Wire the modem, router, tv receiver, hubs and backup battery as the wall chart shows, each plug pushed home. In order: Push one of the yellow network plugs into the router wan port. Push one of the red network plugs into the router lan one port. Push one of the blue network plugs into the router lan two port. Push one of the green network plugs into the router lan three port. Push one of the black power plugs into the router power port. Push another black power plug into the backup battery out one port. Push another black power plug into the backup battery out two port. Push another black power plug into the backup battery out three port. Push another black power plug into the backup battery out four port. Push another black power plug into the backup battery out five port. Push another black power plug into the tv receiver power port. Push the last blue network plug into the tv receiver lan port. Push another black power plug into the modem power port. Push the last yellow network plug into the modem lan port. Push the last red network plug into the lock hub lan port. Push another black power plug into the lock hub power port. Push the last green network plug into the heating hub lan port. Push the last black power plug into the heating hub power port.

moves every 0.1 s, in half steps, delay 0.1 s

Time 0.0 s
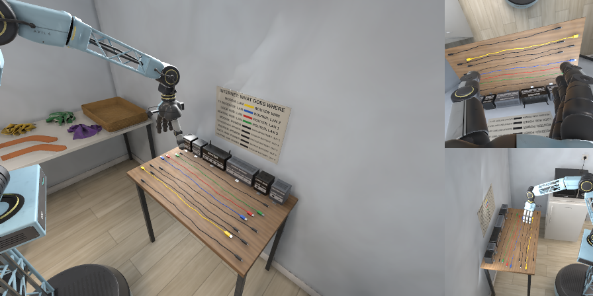C533 R454616455500600501442500582152t500408676i530590678m500590678r470590678e371502387

hold
Ri500503499r500503499
Ri500513494r500513494
Ri500520490r500520490
Ri500528482r500528482
Ri500522485r500522485
Ri500515489r500515489
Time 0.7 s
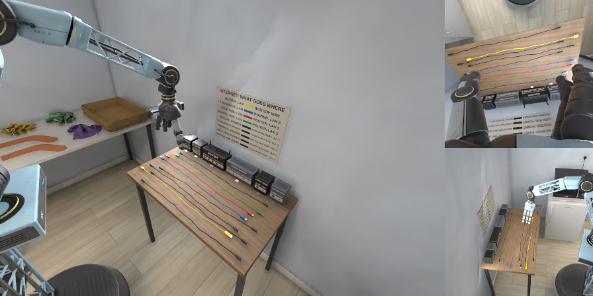C533 R454616455500600501442500582152t500407676i530613666m500590678r470613666e371502387

Ri500508494r500508494
hold
hold
R500496500
R500488500e500488500
R500478500e500476500
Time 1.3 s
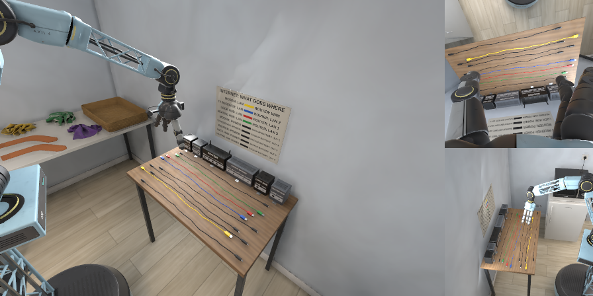C533 R454616455500600501442500582152t500407676i530624658m500590678r470624658e371502387

R500468500e502464501
R500458500e500458500
R500448500e498454499
R498444499e496454499
R500450500e498456499
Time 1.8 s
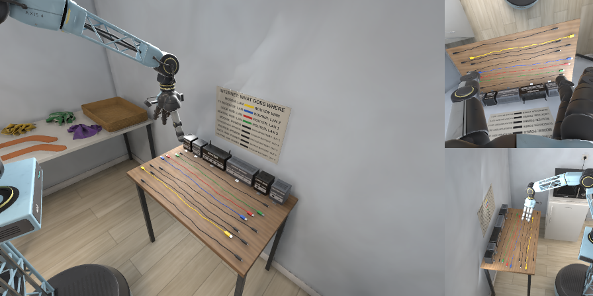C533 R454604455500600501442500582152t500407676i530624658m500590678r470624658e371490387

R500456500e500458500
R501458498e500458500
R501460498e500458500
R500458500e500458500
R500460500e502458501
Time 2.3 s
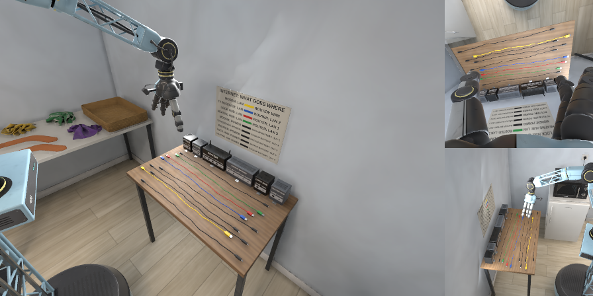C533 R454593455500600501442500582152t500407676i530624658m500590678r470624658e371481387

R500458500e500458500
R500458500e500458500
R500456500e500458500
R500458500e500458500
R500460500e500458500
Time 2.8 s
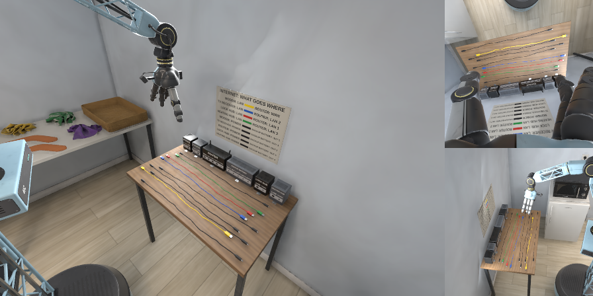C533 R454582455500600501442500582152t500407676i530624658m500590678r470624658e371470387

R500460500e500458500
R500458500e500458500
R500458500e500458500
R500460500e500458500
R500466500e502458501
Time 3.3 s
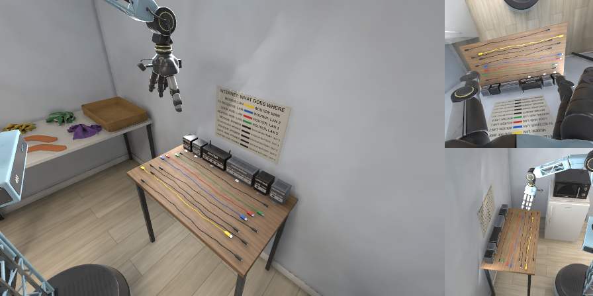C533 R454571455500600501442500582152t500407676i530624658m500590678r470624658e371459387

R500474500e504464501
R500486500e502480501
hold
hold
hold
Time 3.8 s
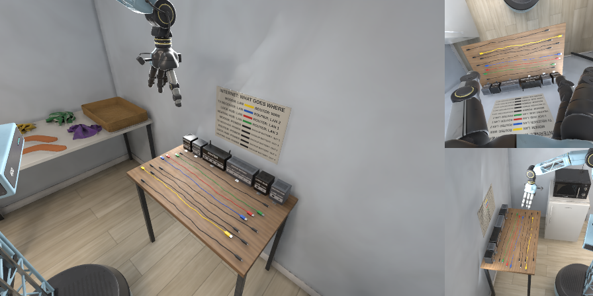C533 R454567455500600501442500582152t500407676i530624658m500590678r470624658e371452387

hold
hold
B502500498
B510500494
B521500487
B532499481
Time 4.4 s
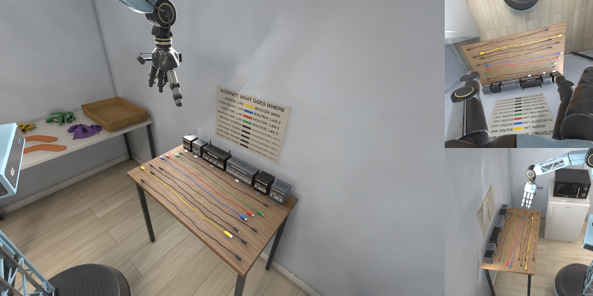C533 R455566455501600501443500582152t500407676i530624658m500590678r470624658e373452388

B541499474
R503500497 B550499470
B557498465
B563498460
B567497459
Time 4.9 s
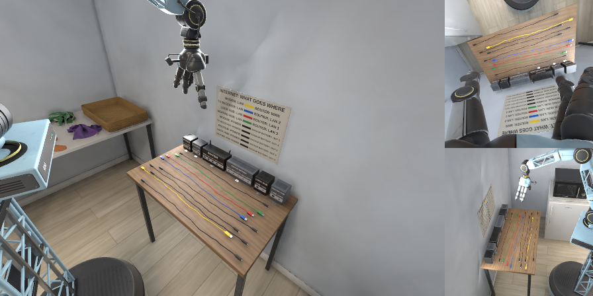C533 R484566452501600501451500587152t500407676i530624658m500590678r470624658e395452393

B569497458
B569497458
B568497460
B564498461
B558498465
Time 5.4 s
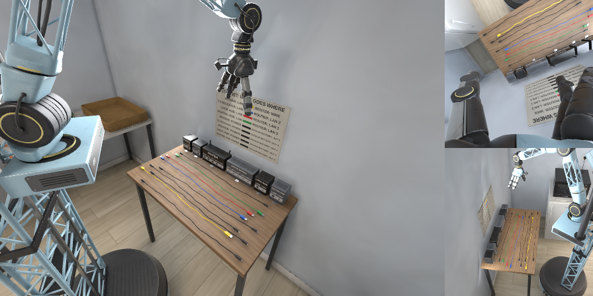C533 R529567442500600501466500594152t500407676i530624658m500590678r470624658e431452398

B551498468
B543499473
B533499481
B522499487
R494496502 B511500493
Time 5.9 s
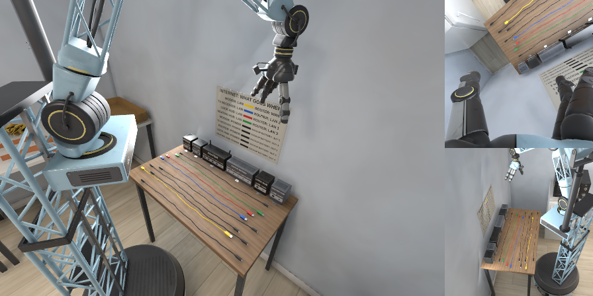C533 R561567431500600501477499597152t500407676i530624658m500590678r470624658e459452398

hold
R496498500
hold
hold
hold
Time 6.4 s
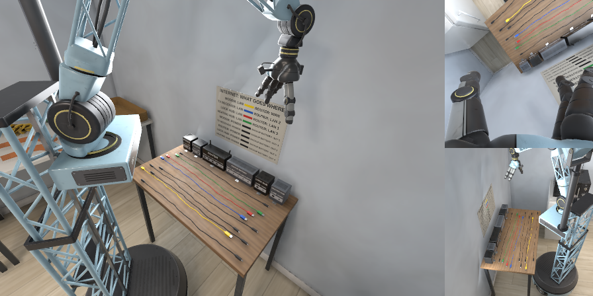C533 R562567430501600501477500597152t500407676i530624658m500590678r470624658e460452398

hold
hold
hold
R488524503500496498500t500502500m500498500
R474552506502492496500t500506500m500494500
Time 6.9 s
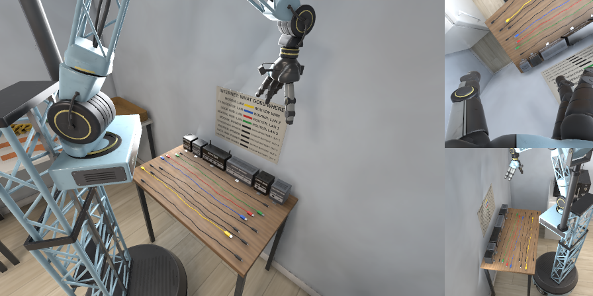C533 R562567430501600501477500597152t500407676i530624658m500590678r470624658e459452398

R463578509501488494500t500509500m500491500
R455594512503482490500t500510500m500490500
R449606512505478490500t500510499m500490499
R447608512505476488500t500509499m500490499
R449608510505476488500t500507500m500489500
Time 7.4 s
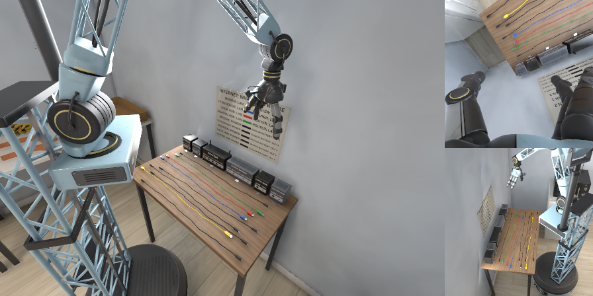C533 R551590433507600504463499593132t500420676i530624658m500576678r470624658e459452398

R449608512507476487500t500506500m500489500
R449608512507474487500t500506500m500489500
R449608510509474487500t500507500m500490500
R449608510509474487500t500508500m500495500
R449610510509474489500t500508499m500496500
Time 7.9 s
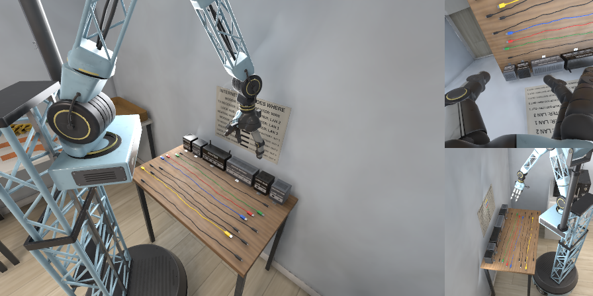C533 R539616436516598511445500583109t500429676i530624658m500562678r470624658e466456397

R449610512509476489500t500509500m500498500
R449608512509478489500t500501500m500492500
R451600512509480491500t500512501i500498502m500475498r500498502
R457590510507484493500t500499500i500501499m500501500r500501499
R468570507506488496500t500503499
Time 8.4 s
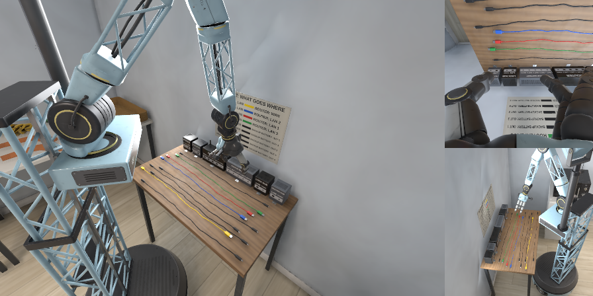C533 R526645439521595522428500570091t500437676i530623658m500551678r470623658e485468401

R478548504t500502499m500511501e539538513
R488522501502496498500t500501500i500502498m500506500r500502498
hold
R500500500500500500500t500499500
Ri500503497r500503497
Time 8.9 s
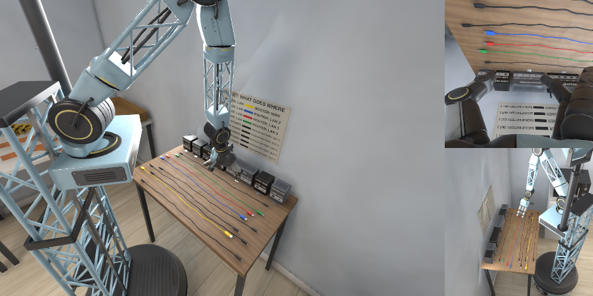C533 R521656440523594526424500565093t500440676i530623659m500557678r470623659e493477404

hold
R500500498
hold
hold
R499520482498516502500t500502500i500502498m500498500r500502498
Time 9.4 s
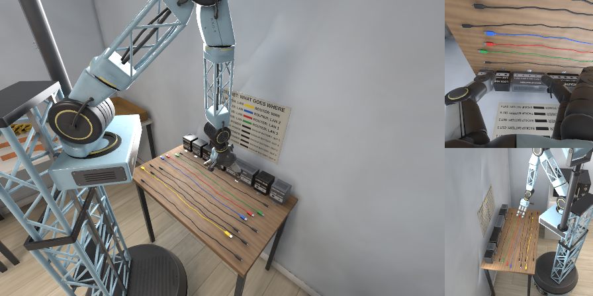C533 R521656440522594526424500565094t500440676i530623659m500557678r470623659e493477404

R499540460495534506500t500505500m500495500
R500558446493552511500t500509500m500491500
R503564438493564513500t500511499m500489498
R503566436493570515500m500488493
R503562438495572516500t500509494m500488488
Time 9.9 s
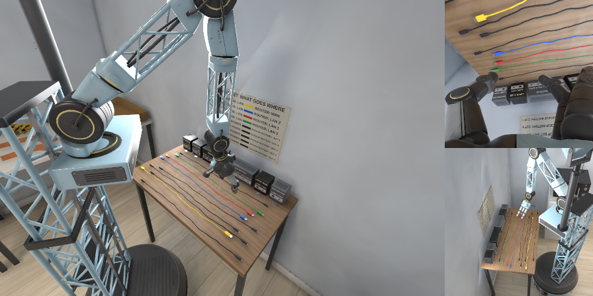C533 R521667430522596515451498587080t500446676i530622660m500550678r470622660e500485410

R501560442497574516500t500509489m500489484
R501560442499574516500t500511485m500490488
R501560440501572516500t500511486m500490493
R503562438503570516500t500509491m500490498
R503564434507570513500t500506496m500489500
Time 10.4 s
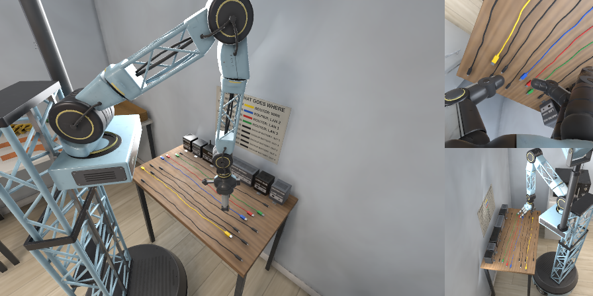C533 R522685412511599501523496597043t500464660i530621660m500530660r470622660e513502404

R503564434509564513500t500504499m500495500
R501554444507550509500t500504501m500495500
R501540460504532506500t500505502m500496500
R499520482502516502500t500506501
R499506492t500505500m500498500
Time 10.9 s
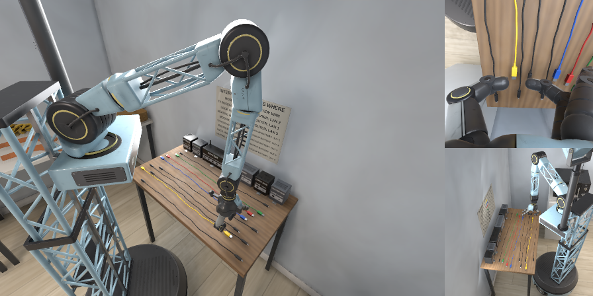C533 R522698398503600504563495577028t500470658i530621660m500522660r470622660e519514387

Rt500505500
Rt500504500
Rt500499500m500499500
Rt500502499i500502498m500495498r500502498
Rt500501500i500503497m500500499r500503497
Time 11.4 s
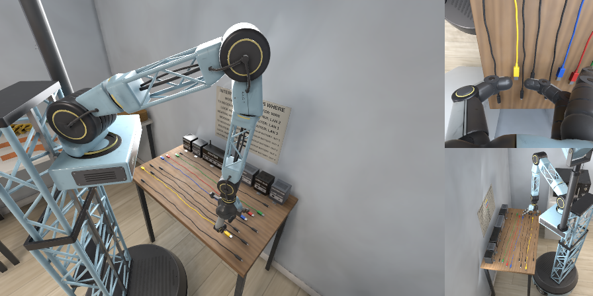C533 R522699397503600504565495576020t500476658i530621660m500520660r470622660e520515385

Rt500502499m500498499
R498504502t500502500i500505496m500503501r500505496
R489528507502498498500m500502501e512532473
R479554512504496498500
R481560510i500501499r500501499
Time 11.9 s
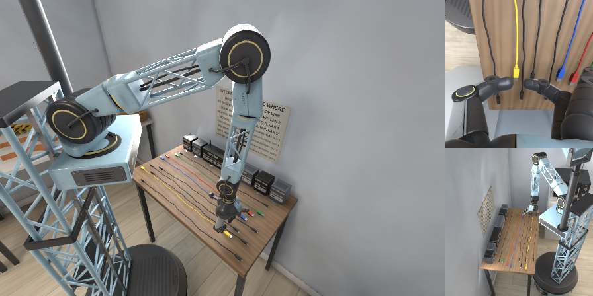C533 R520703398504600504564494576018t500477658i530624657m500519660r470624657e522521381

R491550507
R496528504
R498510500
hold
hold
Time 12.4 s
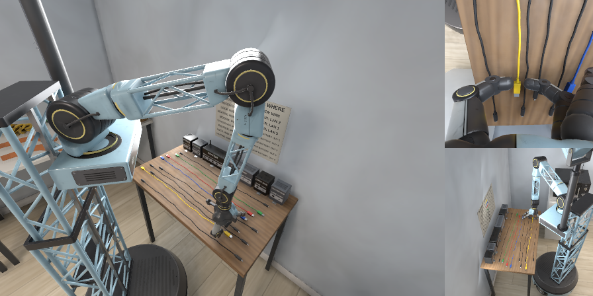C533 R519712400504600505563493577018t500478658i530625657m500519660r470625657e524528380

hold
R500502500
R500504498502498498500
R500506498
R500506498500500500500
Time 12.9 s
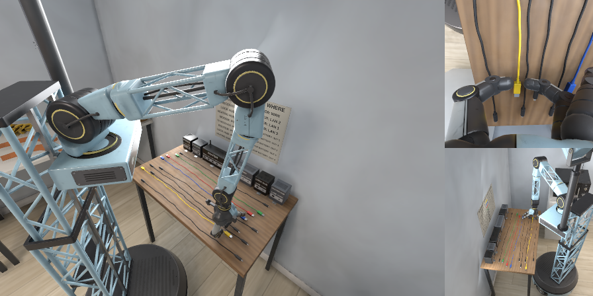C533 R519712400505600506563492577018t500478658i530625657m500519660r470625657e524529379

R500506500
R500506502
R500506500
R500506500
R498506500
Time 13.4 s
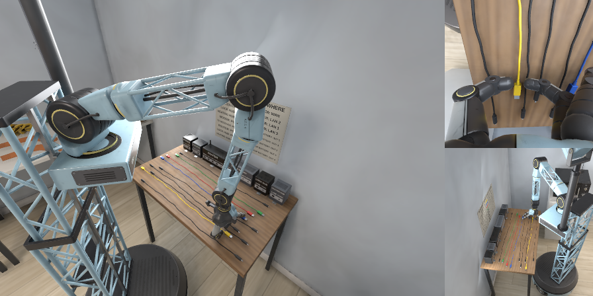C533 R519714399505600506563492577018t500478658i530625657m500519660r470625657e525531379

R498506500
R500506500
R502506500
R500506500
R500506500
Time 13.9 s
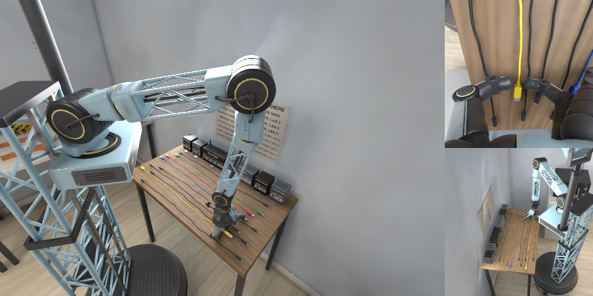C533 R519716399505600506563492577018t500478658i530625657m500519660r470625657e525532378

R500500500
hold
R500500500m500500501
hold
hold
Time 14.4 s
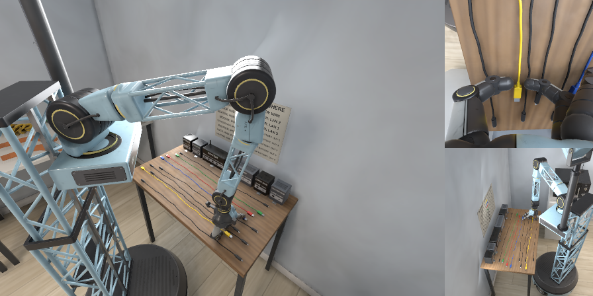C533 R519716399505600506563492577018t500478658i530625657m500519660r470625657e525532378

hold
hold
Rt500503500m500497500
R500498500t500505500m500495500
hold
Rt500504500m500495500
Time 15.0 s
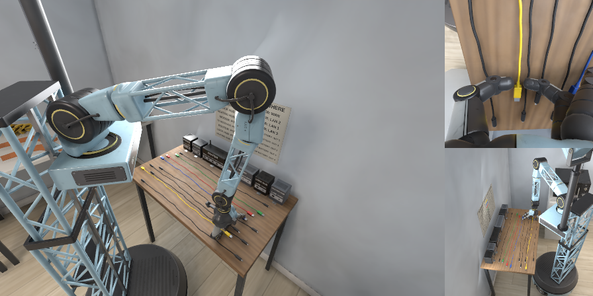C533 R519715399505600506563492577012t500481658i530625657m500517660r470625657e525532378

Rt500504500m500495500
Rm500495500
Rt500504500m500495500
Rt500504500m500495500
Rt500504500m500495500
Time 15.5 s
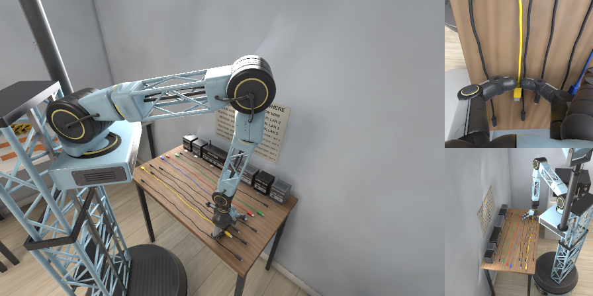C533 R519715399505600506563492577001t500485658i530625657m500510660r470625657e525532379

Rt500504500m500495500
Rt500501499i500499501m500497498r500499501
Rt500503498i500496504m500494497r500496504
Rt500504497i500493506m500493496r500493506
Ri500492507m500492496r500492507
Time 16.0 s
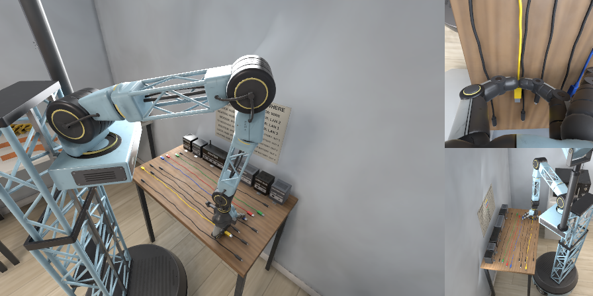C533 R519715399505600506563492577000t500487658i530624658m500508661r470624658e525532379

R500492498t500505497i500492507m500491495r500491507
R498472498498498500500i500494505r500492506
R498442502498492502500i500494504r500492506
R497410508500484502500i500495503r500493505
R492392521502478502500i500497502r500493504
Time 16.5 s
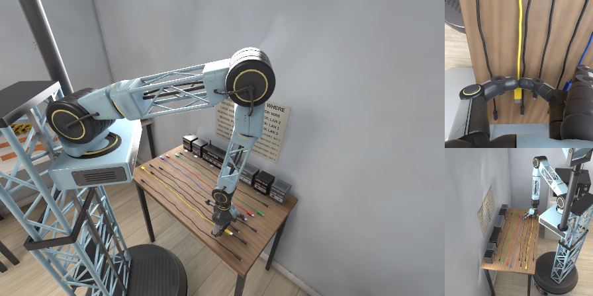C533 R518709399505600506561493579000t500487658i530612668m500508661r470612667e523525380

R483392542502472502500i500501499r500496503
R472410569500468502500i500503498r500497502
R460438594500466502500r500496502
R453464610500464502500r500500499
R453482614500462504500
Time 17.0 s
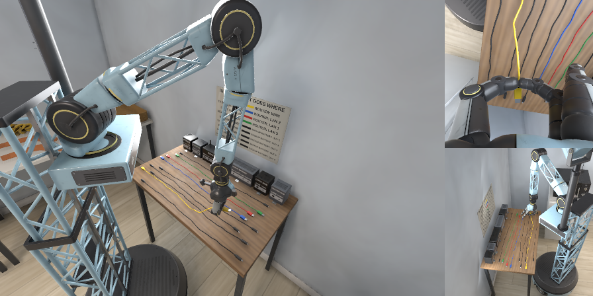C533 R513685413502600508539492592000t500487658i530604673m500508661r470605672e513501395

R453490616502460504500
R452494618502460502500
R451498616502460502500
R451500616500458504500
R452500616500458504500
